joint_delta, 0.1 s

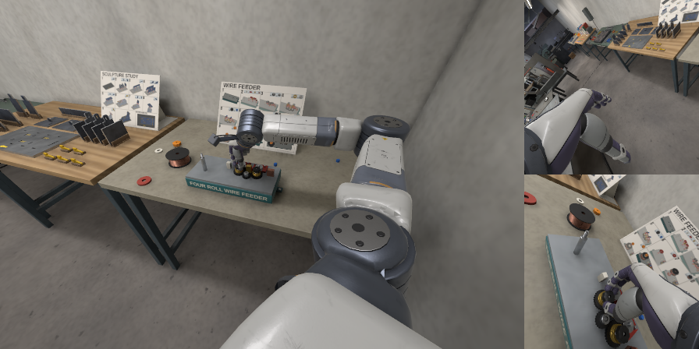R joints 73 88 -73 115 57 -71 62, 497 -476 87, 1 -1 -100, 87 -49 1, 17, tips 13 30 124, 24 62 125, 6 63 125, -11 43 56, -22 42 51. L joints 154 38 -110 51 108 -101 11, 515 367 574, 0 0 -100, -100 0 0, 96, tips 15 12 123, 21 -106 124, 4 -106 125, -13 -107 122, -28 -104 102. Torso joints 633. Base. Head -55 40. Camera 99 -69 505, 45 -63 -64, -81 -58 0

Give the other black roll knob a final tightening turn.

R499480505503470435589485t508524491i498489496m499487495r500499500l500500500 L500500500501500500501500 B500500500 E500500
